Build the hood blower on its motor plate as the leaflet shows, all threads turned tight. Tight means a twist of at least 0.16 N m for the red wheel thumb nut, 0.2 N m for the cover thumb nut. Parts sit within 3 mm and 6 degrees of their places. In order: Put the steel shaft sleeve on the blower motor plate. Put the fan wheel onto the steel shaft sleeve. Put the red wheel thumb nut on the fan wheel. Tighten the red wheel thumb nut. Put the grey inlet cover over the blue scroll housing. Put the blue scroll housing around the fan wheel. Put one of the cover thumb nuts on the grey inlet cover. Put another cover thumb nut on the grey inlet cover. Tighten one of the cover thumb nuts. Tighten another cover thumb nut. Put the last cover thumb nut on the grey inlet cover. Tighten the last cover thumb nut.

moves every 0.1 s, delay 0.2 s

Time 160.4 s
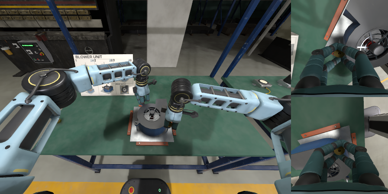C546 R527615312500600500463500407000t520500628i519507633m481502629r481494632e600563288 L493614349500600499540499408000t519500627i519493632m481499629r481507631e431551304 E500546

R500499499500580500500t499509494i500474481m500481487r500525482e498500501 L499499498500579500500t499493495i500526482m500519486r500475483
R500499499500566500500t499492501i500498495m500504499r500501496 L499500498500565500500t499509502i500502496m500496499r500498497
R500499499500543500500t499485503i500508498m500512502r500491499 L499500498500542500500t499515504i500493499m500487502r500508500
Lr500508500
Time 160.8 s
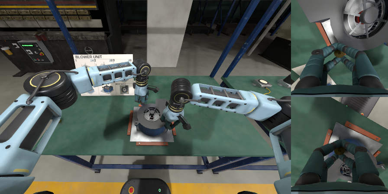C546 R527615312500600500402500478000t520498628i519508632m481504629r481494631e599564288 L493615349500600500447500415000t519502627i519492632m481498628r481507631e431553304 E500546

Rt499491503m500508502 Li500493500m500486503r500510501
Ri500504501 Lm500490502r500504500
Li500498500m500495501
Lm500499500
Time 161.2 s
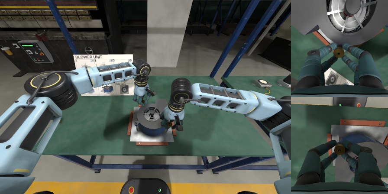C546 R527615312500600500400500497013t519485631i519514631m481514631r481486631e600564289 L492615349500600500433500426013t518515631i519486631m481486631r481514631e431553305 E500546

R499499499500496500500 L500499499500496500500m500502500
R499499499500475500500 L500499499500476500500
R499499499500451500500 L499499499500452500500
R499500499500433500500 L499499499500434500500e502495500
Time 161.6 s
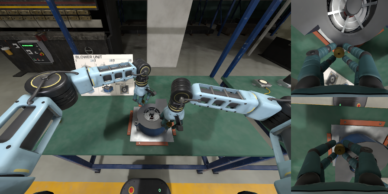C546 R527615312500600500400500494015t519485631i519516631m481515631r481485631e599564289 L493615349500600499435499424015t518515631i519485631m481484631r481515631e431553304 E500546

R499500498500425500500 L499499499500426500500
R500500498500422500500 L499499499500423500500
R500499499500421500500 L499500499500422500500
R500499499500420500500e501496500 L500499499500421500500
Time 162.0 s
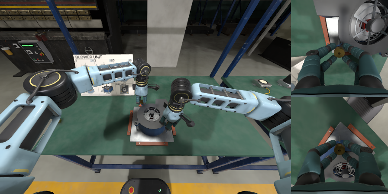C546 R527615312500600500437500422015t519485631i519516631m481515631r481485631e599564289 L492615349500600499510499401015t518515631i519485631m481485631r481515631e431552304 E500546

R499499499500420500500 L500499499500421500500
R499499499500420500500 L499499498500421500500
R499500499500421500500 L499500498500421500500e502494500
R500500499500421500500 L499500498500421500500
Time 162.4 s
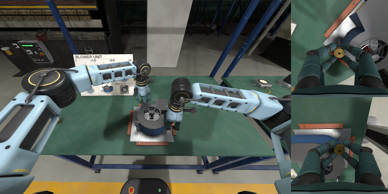C546 R527614312500600500510500400015t519485631i519516631m481515631r481485631e600563289 L493614350500600499577499436015t518515631i519485631m481485631r481515631e431551304 E500546

R500500499501420500500 L500500499500421500500
R500499499501420500500 L499499499500421501500
R499499499500420500500 L499499499500421501500
R499499499500420500500e499496501 L499499499500421500500
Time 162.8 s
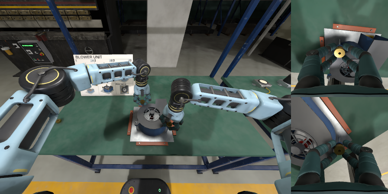C546 R527615312500600500589500455015t519485631i519516631m481515631r481485631e600562289 L493615349500600500595500530015t518515631i519485631m481485631r481515631e431548304 E500546

R499499499500420500500 L500499499500422500500e504494499
R500499499500420500500 L500499499500422500500
R500499499500421500500 L500499498499421500500
R500500499500421500500 L499500498499421500500
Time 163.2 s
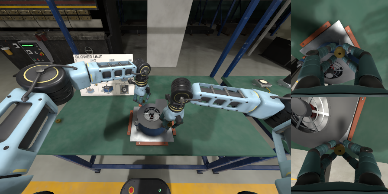C546 R527614312500600500595500531015t519485631i519516631m481515631r481485631e600561289 L493614350500600500548500588015t518515631i519485631m481485631r481515631e432547304 E500546

R499500499500421500500 L499500499500421500500
R499500499500420500500 L499499499500421500500
R499500499500420499500 L499499499500421500500
R500499499500420499500 L500499499500421500500e507491499
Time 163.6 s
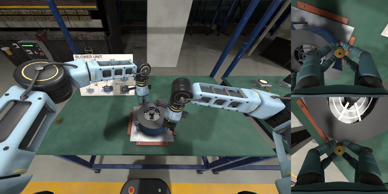C546 R527614312500600500536500593015t519485631i519516631m481515631r481485631e600561289 L493614349500600500463500593015t518515631i519485631m481485631r481515631e432545303 E500546

R500499499500420500500t500506500i500495500m500495500r500505500 L500499499500422500500t500495500i500505500m500505500r500496500
R500499499499420500500 L499499499499422500500
R499500499499424500500t500506500i500495500r500505500e499497501 L499499499499425500500t500495500m500505500r500496500
R499500499500445500500t500506500i500494500m500495500r500505500 L499500499500445500500t500495500i500505500m500505500r500496500
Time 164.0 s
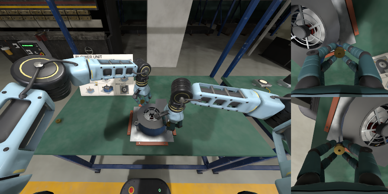C546 R527615312500600500440500580008t519489632i519513631m481512631r481488631e600561289 L493614349500600500402500520009t518512631i519487631m481488631r481513631e434541303 E500546

R499500499500469500500t500506500i500494500m500495500r500505500 L499500499500469500500t500495500i500505500m500505500r500496500
Ri500494500r500505500 Lt500495500i500505500m500506500r500496500
Rt500502499i500498499m500499499r500502499 Lt500496500i500505500r500496500
Rt500512494i500483491m500484492r500517492 Lr500496500
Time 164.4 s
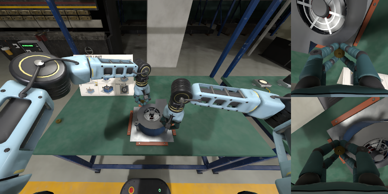C546 R527615312500600500410500544000t519494632i519508632m481507631r481493631e600561289 L493615350500600500404500473000t518507631i519492631m481492632r481509631e435540303 E500546

Rt500520488i500471481m500472482r500528482 Lt500490495i500515493m500516492r500486494
Rt500525484i500465475m500466476r500534476 Lt500481489i500528483m500528482r500474484
R499499499500513500500t500521486i500469477m500470478r500530477 L499499498500513500500t500477486i500532478m500533477r500469479
R499499499501537500500 L499499498500537500500t500477484i500534473m500533474r500468475
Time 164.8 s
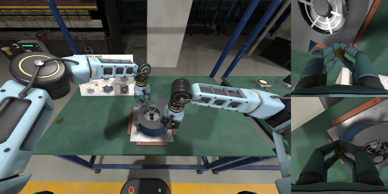C546 R527615312500600500410500543000t519498630i519504630m481503629r481497630e600561289 L493615350500600499404500472000t518505631i519494632m481495631r481506631e435540303 E500546

R500499499501559500500 L499499498500558500500t500479486i500532475m500531476r500470477
R500499499500572500500t499522485i500467475m500469477r500532475 L499499498500571500500t500476484i500536471m500534472r500466473
R500499499500577500500t499525482i500464470m500466472r500536470 L499499498501577500500t500474482i500540466m500537467r500463468
R499499499500579500500t498527480i500461465m500463467r500538465e499500501 L500499498501579499500t500473480i500542460m500540462r500460463
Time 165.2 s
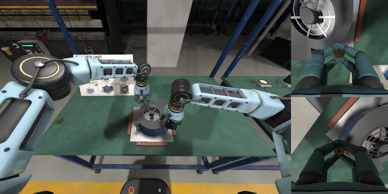C546 R527615312500600500435500576000t520498630i519504630m481503629r481496630e600561288 L492615349500600499401500512000t519502629i519495631m481498630r481504630e434541303 E500546

R499499499501580500500t498528479i500459463m500462465r500539463 L500499498500579499500
R499499499501580500500 L500499498500579500500
R500499499501580500500 L499499498500579500500t499474480
R499499499500580500500t499528479i500459462 L499499498501579500500
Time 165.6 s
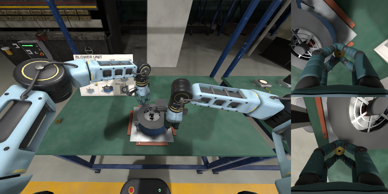C546 R527615312500600500517500598000t520498629i519504630m481502629r481496630e600562288 L493615349500600500445501584000t520500628i519494632m481498630r481505630e433544303 E500546

R499499499500580500500e499499501 L499499498501579500500i500544459r500459462
R499499499500580500500 L499499498501579500500
R499499499501580500500i500458461 L499499498500579500500i500545458
R499499499501580500500 L499499498500579500500
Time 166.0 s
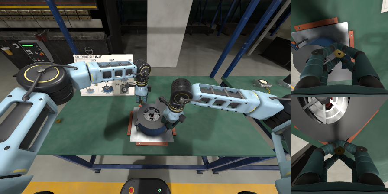C546 R527615312500600500588500548000t520498629i519505631m481502629r481496630e600562289 L493615349500600500530500595000t519500628i519492632m481499630r481505631e432547304 E500546

R499499499500580500500 L499500499500579500500e500505500
R499499499500580500500r500540462 L499500499500579499500
R500499499500580500500i500457460e498501501 L499500499500579499500r500458461
R500499499500580500500 L499499499500579499500
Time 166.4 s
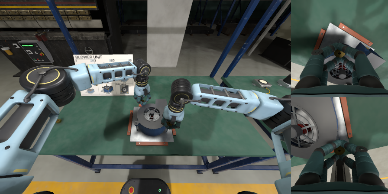C546 R527615312500600500592500462000t520498629i519506631m481503629r481496630e600562289 L493615350500600500593500537000t519500628i519492632m481499630r481507631e432549304 E500546

R500499499500579500500 L499499498501579500500
R500499500500579500500 L500500498501579500500
R500499499500580500500e498501501 L500500498501579500500
R500499499500580499500 L500500498500579500500t499475481
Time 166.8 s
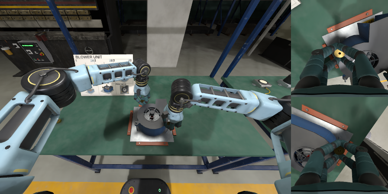C546 R527615312500600500529500404000t520498629i519506631m481502629r481495631e600563288 L493615349500600500588500452000t519500628i519492632m481499630r481507631e431550304 E500546

R500499499500580500500 L499499498500579500500
R500499499500580500500 L499499498500579500500
R500499499501580500500t499522484i500460465m500465470r500539466e498500501 L499499498500579499500t499478484i500542463m500536467r500460465
R500499499500580500500t499509494i500475483m500481487r500524484 L499500498500579499500t499491494i500526481m500520485r500475483
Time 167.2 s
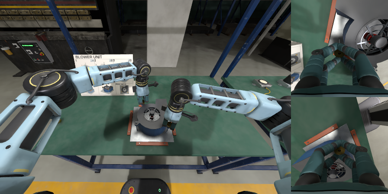C546 R527615312500600500443500418000t520500628i519507632m481502629r481494631e599564288 L493615349500600500519500402000t519500628i519492632m481499630r481507631e431552304 E500546

R500499499500566500500t499492501i500498496m500504499r500501496 L499500498500566500500t499509502i500503496m500496499r500498497
R500499499500543500500t499485503i500507499m500512502r500491500 L500499498500542500500t500515503i500493499m500486502r500509500
Rm500511502 Lt500515504m500486502
Rt499491502i500507501 L500499499500508500500m500486503r500510502
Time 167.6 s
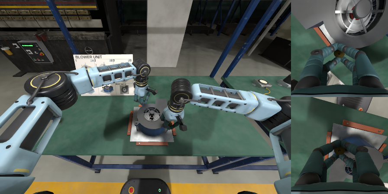C546 R527615312500600500401500485000t520496629i519508631m481506629r481493630e599564288 L493615349500600500442500419000t519502628i519492631m481498629r481506630e430553304 E500546

Ri500505500 Lm500490502r500505501
Ri500502500 Lm500495501r500501500
Lm500499500
R499500498500496500500 L499499499500495500500m500502500
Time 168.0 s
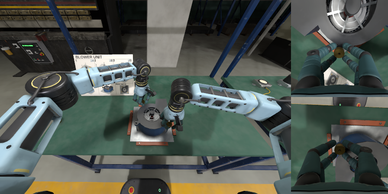C546 R527615312500600500400500497014t519485631i519515631m481515631r481485631e599564289 L493615349500600499433500426014t519515631i519485631m481483631r481515631e431554304 E500546

R499500498500476500500 L499499499500475500500
R499500499500453500500 L499499499500452500500e502496500
R499499499500435500500 L499499499500434500500
R499499499500427500500 L499499499500426500500
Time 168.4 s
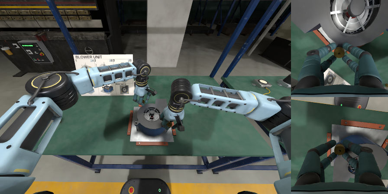C546 R527615312500600500403500475015t519485631i519515631m481515631r481485631e599564289 L493615349500600499451499413014t519515631i519485631m481485631r481515631e431553304 E500546

R499499499500424500500e499496501 L499499498500423500500
R500499499500423500500 L499499499500421500500
R500499499500422500500 L500499499500421500500
R500500499500422499500 L500500499500421500500
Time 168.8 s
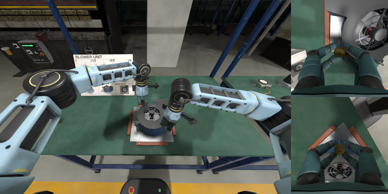C546 R527615312500600500443500417015t519485631i519515631m481515631r481485631e599564289 L492615349500600499521499402014t519515631i519485631m481485631r481515631e431552304 E500546

R500500499500422500500 L500500498500421500500
R499500499500423500500 L499499498500421500500e502495500
R499499499500423500500 L499499499500421500500
R499499499500423500500e499497501 L499499499500421500500
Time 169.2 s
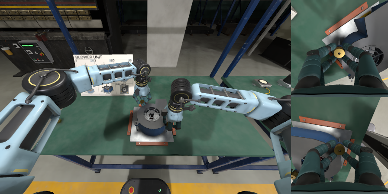C546 R527615312500600500527500404015t519485631i519515631m481515631r481485631e599563289 L493615349501600500589499455014t519515631i519485631m481485631r481515631e431551304 E500546

R500499499500422500500 L499499499499421500500
R500499499500422500500 L499499499499421500500
R500500499500422500500 L499500499499421501500
R499500499500423500500 L500500498500421501500e505492499
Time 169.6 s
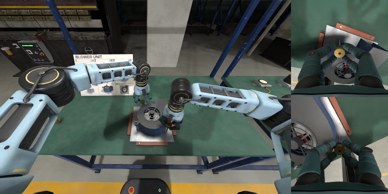C546 R527615312500600500595500468015t519485631i519515631m481515631r481485631e599562289 L493615350501600500587500550014t519515631i519485631m481485631r481515631e431549304 E500546

R499500499500423500500 L500499498500421501500
R499499499500423500500e501497500 L500499499500421500500
R500499498500422500500 L499499499500421500500
R500499499500422500500 L499499499500421500500
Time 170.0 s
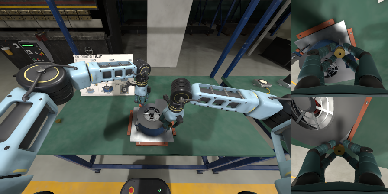C546 R527615312500600500591500542015t519485631i519515631m481515631r481485631e599562289 L493615349500600500527500596014t519515631i519485631m481485631r481515631e432547304 E500546

R500499499500422500500 L499499499500422500500
R499499499500422500500 L499500499499422500500
R499500499499423500500e499498501 L500500499499421500500
R499500499499423500500t500505500i500495500m500495500r500506500 L500499499500421500500t500495500i500506500m500506500r500496500
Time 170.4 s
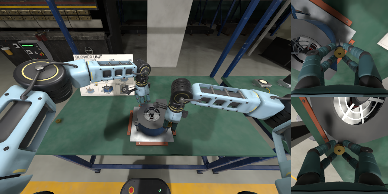C546 R527615312500600501526500596015t519485631i519515631m481515631r481485631e600562289 L492615349500600500443500582014t519515631i519485631m481485631r481515631e433544303 E500546

R500500499500423500500 L500499498500421500500
R500499499500426500500t500505500 L499499498500425500500t500495500m500506500r500496500e506490498
R500499499500446500500t500505500i500495500m500495500r500506500 L499499499500446500500t500495500i500506500m500506500r500496501
Rt500505500i500495500m500495500r500506500 L499499499500469500500t500495500i500506500m500501500r500496501
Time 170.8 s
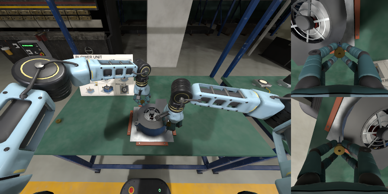C546 R527615312500600500444500583007t519489631i519512631m481511631r481489631e600561289 L493615349500600500400500508006t519511631i519489631m481489631r481512631e434542303 E500546

Rt500505500i500495500m500495500 Lt500495500m500501499r500495500
R499500499500496499500t500504500i500495500m500496500 Lr500494500
Rt500510495i500485493m500485493r500516492 Lt500491496i500514493m500516493r500487494
Rt500518490i500474484m500474484r500527483 Lt500496498i500508497m500509498r500494498
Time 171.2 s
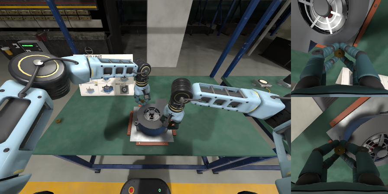C546 R527615312500600500418500557000t519493631i519508632m481508631r481494632e600561289 L493615349500600500404500471000t519507632i519493632m481491632r481508632e435540303 E500546

Rt500524484i500465474m500465474r500536473 Lm500508498r500495497
R499499499501513500500t500523485i500467475m500466475r500534474 L500500498500513500500t500488494i500521489m500520491r500482490
R499499499501535500500i500467476r500534474 L499500498500537500500t500479487i500532478m500531479r500470479
R499498499501556500500t499521487r500532476e501498500 L499500498500559500500t500475484i500537471m500536473r500465473
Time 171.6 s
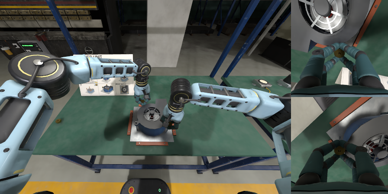C546 R527615312500600500418500557000t519497630i519504630m481504630r481498630e599561289 L493615349500600500404500472000t519506631i519494632m481494631r481507631e435540302 E500546

R500499499500569501500 L499499498500572500500t500473481i500540466m500537468r500462468
R500499499500574501500t499524484i500465472m500465472r500535471 L499499498500577500500t499472479i500542461m500538465r500460464
R500499499500576500500t499526481i500462467m500462467r500538466 L499499498500578500500t499473479i500542459m500538463r500459462
R499499499501576500500t499529478i500459462m500459462r500540461 L499499498500579500500t499474480i500543459
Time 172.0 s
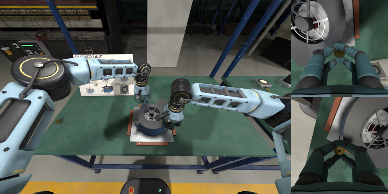C546 R527615312500600500464500593000t519496630i519505630m481504630r481498630e599561289 L493615349500600500405500533000t519502629i519495631m481499629r481505631e434542303 E500546

R499499499501576500500 L499499498501579500500
R499499499501576500500e498500501 L499499498501579499500
R499499499500576500500 L499499498500579499500t499474481r500458461
R499499499500576500500 L499499499500579500500
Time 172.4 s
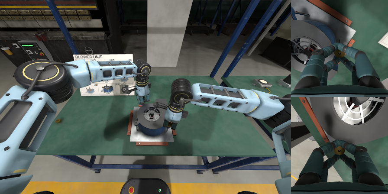C546 R527615312500600500556500583000t519496630i519505631m481504630r481498630e600562289 L493615349500600500475500597000t519501628i519494632m481499629r481506631e432545304 E500546

R499499499500576500500 L499499499501579500500
R500499499501577500500 L499499499501579500500i500544458
R500499499501577500500e498500501 L499499499501579500500t500476483m500536466
R500499499500577500500 L499499499500579500500r500457460
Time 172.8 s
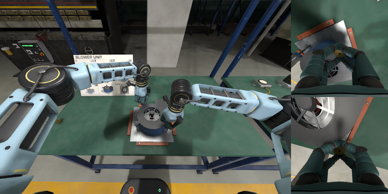C546 R527616312500600500597500523000t519496630i519505631m481504630r481498630e600563289 L493615349500600500550500587000t519500627i519494632m481501628r481507631e432548304 E500546

R500499499500576500500 L500499499500579500500m500536466
R500499499500576500500 L500500499500580500500i500545457
R500499499500576500500 L500500499500580499500e500503500
R499499499500576500500m500458461 L500500498500579499500
